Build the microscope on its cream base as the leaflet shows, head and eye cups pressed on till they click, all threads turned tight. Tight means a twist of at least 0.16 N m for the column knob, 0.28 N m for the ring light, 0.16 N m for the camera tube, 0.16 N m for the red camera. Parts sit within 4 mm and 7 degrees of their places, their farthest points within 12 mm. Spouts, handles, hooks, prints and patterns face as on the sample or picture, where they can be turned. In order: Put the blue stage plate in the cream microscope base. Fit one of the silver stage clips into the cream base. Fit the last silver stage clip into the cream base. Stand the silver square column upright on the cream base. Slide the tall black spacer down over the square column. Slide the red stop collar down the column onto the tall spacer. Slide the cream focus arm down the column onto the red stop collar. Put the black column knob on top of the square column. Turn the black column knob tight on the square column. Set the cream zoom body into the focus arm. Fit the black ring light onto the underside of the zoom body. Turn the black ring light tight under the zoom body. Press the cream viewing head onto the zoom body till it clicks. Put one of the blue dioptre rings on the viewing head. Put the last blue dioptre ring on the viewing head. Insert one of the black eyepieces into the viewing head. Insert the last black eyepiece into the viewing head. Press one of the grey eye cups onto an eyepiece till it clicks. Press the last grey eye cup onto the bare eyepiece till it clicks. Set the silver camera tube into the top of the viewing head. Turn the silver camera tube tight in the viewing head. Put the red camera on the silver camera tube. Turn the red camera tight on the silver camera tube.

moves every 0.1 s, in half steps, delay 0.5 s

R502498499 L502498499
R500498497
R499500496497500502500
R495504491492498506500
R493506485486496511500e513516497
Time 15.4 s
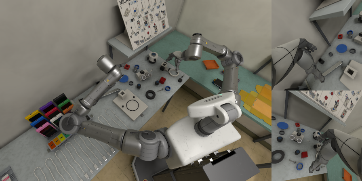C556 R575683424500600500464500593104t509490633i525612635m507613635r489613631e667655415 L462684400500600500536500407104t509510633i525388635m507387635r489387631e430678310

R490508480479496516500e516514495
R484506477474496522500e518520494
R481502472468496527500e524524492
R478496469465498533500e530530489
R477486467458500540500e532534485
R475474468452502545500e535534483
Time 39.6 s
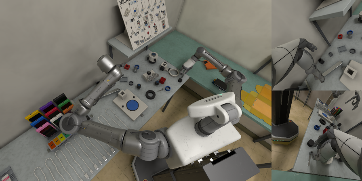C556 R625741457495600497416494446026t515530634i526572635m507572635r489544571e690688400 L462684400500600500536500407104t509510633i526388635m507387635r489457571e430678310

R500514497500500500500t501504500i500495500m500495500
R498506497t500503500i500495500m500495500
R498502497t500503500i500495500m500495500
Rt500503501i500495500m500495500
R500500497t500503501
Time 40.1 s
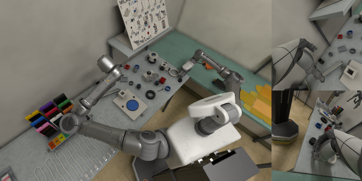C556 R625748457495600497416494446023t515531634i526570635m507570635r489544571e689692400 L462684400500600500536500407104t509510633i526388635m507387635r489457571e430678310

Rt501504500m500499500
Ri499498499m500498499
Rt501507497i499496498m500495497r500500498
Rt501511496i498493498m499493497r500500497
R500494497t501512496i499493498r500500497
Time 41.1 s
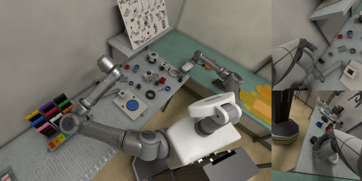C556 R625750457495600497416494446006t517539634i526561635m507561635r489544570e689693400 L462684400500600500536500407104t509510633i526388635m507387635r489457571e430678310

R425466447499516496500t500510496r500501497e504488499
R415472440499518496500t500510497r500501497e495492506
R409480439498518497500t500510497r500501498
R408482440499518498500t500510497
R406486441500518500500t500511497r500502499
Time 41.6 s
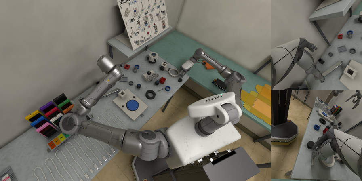C556 R622743455496600497415495448004t517539634i526560635m506560635r489544565e691689400 L462684400500600500536500407104t509510633i526388635m507387635r489457571e430678310

R403490441500516500500t500511497
R403492444500516503500t500510497
R403494444500516503500t499510496
R404496445500516503500t499509497m500496498
R403496447500516503500t499509497
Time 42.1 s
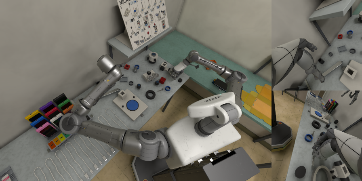C556 R598735439501600497407500463004t517539634i526560635m506560635r489545561e690687401 L462684400500600500536500407104t509510633i526388635m507387635r489457571e430678310

R403498447501514502500t499510497
R403498447501514502500t499512496i498493497m500494498
R404500445501516502500t499512496
R406500444501518502500t499512497
R408498440501518502500t499512496i498493498
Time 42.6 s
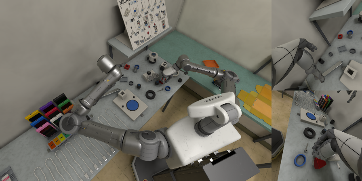C556 R575734426500600496403500476004t517539634i526560635m506560635r489547560e678693407 L462684400500600500536500407104t509510633i526388635m507387635r489457571e430678310

R409496439500518503500t499512496
R409496439501518502500t499511496i498494498m500495498
R409498439502518503500t498509497i499494498m500496498
R410498436502518503500t498508497i499495498
R411498435502518503500t498508497m500497498
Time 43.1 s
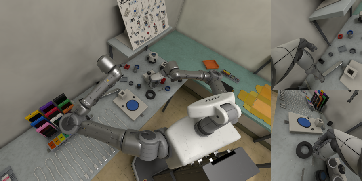C556 R548733412500600496400499490004t517539634i526559635m506559635r489547560e657701413 L462684400500600500536500407104t509510633i526388635m507387635r489457571e430678310

R413498434502518503500t498508497
R414498435502518503500t498511497i499495498m500496498
R414498435504516505500t498512496i498494498m500495498
R415500437504516505500t498512496
R429506449502514503500t498512496i498493498
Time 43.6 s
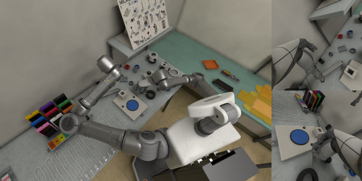C556 R521733394498600497400498509005t517539634i526559635m506559635r489547560e629709413 L462684399500600500536500407104t509510633i526388635m507387635r489457571e430678310

R446512461504512502500t498512496
R470512478t498511496
R489512489501502502500t498511497
Rt498511497
Rt498511497
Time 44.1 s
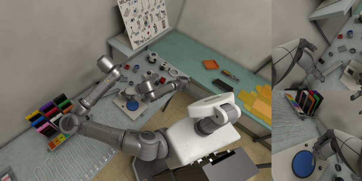C556 R496733377495600499403496525005t517539634i526560636m507560635r489547560e600713405 L462684399500600500536500407104t509510633i526388635m507387635r489457571e430678310

Rt498511496i499494497
Rt497509497i499495498m500496499
Rt497508497m500497499
Rt497509497m500496498
R504498499t497509497
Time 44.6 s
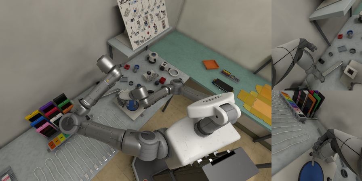C556 R488736371495600501405494530005t517539634i526559636m507560635r489547560e591715400 L462684399500600500536500407104t509510633i526388635m507387635r489457571e430678311

R506498501t497510497
Rt497511497i498494498
Rt497511497m500495498
Rt497511496
Rt497510496m500496498
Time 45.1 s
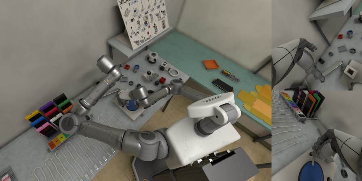C556 R488736371494600501405494530005t517538634i526559635m507560636r489547560e591715400 L462684399500600500536500407104t509510633i526388635m507387635r489457571e430678310

Rt497508497
Rt497508498
Rt497511496
Rt497513496
Rt497513496m500496498
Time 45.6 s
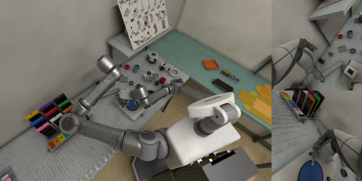C556 R489736371494600501405494530005t517539634i525559636m507560635r489547560e591715400 L462684399500600500536500407104t509510633i526388635m507387635r489457571e430678310

Rt497512496i499494497m500495498
Rt497512496
R502500499t497512496
R502504499t496512496
R502506499498498501500t496512496
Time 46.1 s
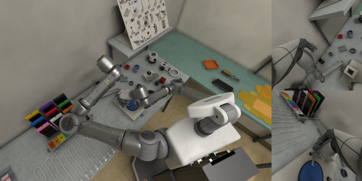C556 R488736371494600501405494530005t517538634i525559636m507560635r489547560e591715400 L462684399500600500536500407104t509510633i526388635m507387635r489457571e430678310

R502508499498496501500t496512496
R504510499t496512496
R504510499500498500500t496512496
R502508499t496512496
R502508499t496512496
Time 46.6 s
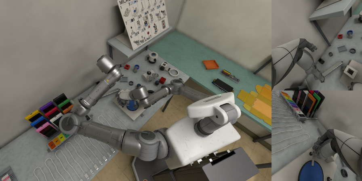C556 R488736371495600501405494530005t517539634i526559635m507560635r489547560e591716400 L462684399500600500536500407104t509510633i526388635m507387635r489457571e430678310

Rt496511496
R502506499t496512496
Rt496512497
Rt496512497
Rt496512496
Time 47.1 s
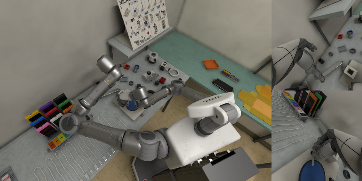C556 R488739371494600500404494528005t517538634i526559635m507560635r489547560e593717400 L462684399500600500536500407104t509510633i526388635m507387635r489457571e430678310

Rt496512496i499495499
Rt496511496
Rt496512496
R502502499t496511496
R502506499t496510497m499496498
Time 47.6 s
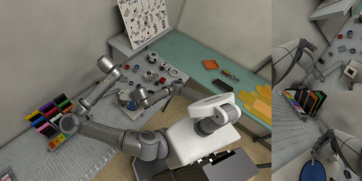C556 R488740371494600500404494528005t516538634i526559635m507559635r489547560e593718399 L462684399500600500536500407104t509510633i526388635m507387635r489457571e430678310

R502508499t496509497i499496498
R502510499t496509497m500497499
R502512499t496511497m500497499
R502512499t497512496i498496499m500496499
Rt497512496m500496498
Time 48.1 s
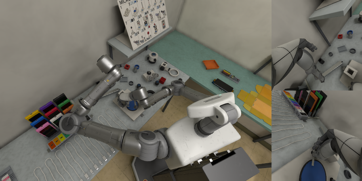C556 R488740371494600500404494528005t516538634i526559635m507559635r489547560e593718399 L462684399500600500536500407104t509510633i526388635m507387635r489457571e430678310

R502508499t497512496i498495498
R502508499t496512497i499494498
Rt496512496
Rt496512496
Rt496511496
